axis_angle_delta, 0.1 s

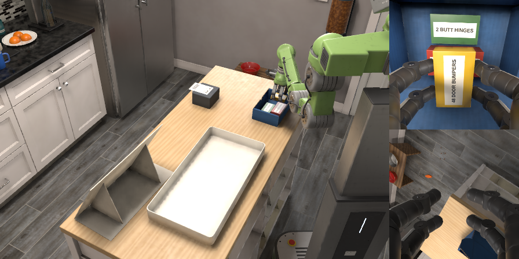R 561 -196 1199, 40 6 -91, -91 1 -40, 29, tips 19 -23 147, 18 23 146, -18 23 147, -18 -23 147. L 523 227 992, 0 0 -100, 86 -51 0, 38, tips 18 27 146, 18 -28 146, -18 -27 146, -18 27 146. Base. Camera -1104 675 2133, 77 0 -64, -1 -100 -1

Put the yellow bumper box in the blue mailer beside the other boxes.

right position: 0.0 0.0 0.0; gripper: 2.9; index: 0.0 0.0 0.0; middle: 0.0 0.0 0.0; ring: 0.0 0.0 0.0
left position: 0.0 0.1 -2.9; rotation: 0.07 -0.99 -0.11 0.1; gripper: 2.4; thumb: 0.0 -1.5 -0.5; index: 0.0 2.3 -0.7; middle: 0.0 2.2 -0.7; ring: 0.0 -2.2 -0.7
base: 0.0 0.0 0.0
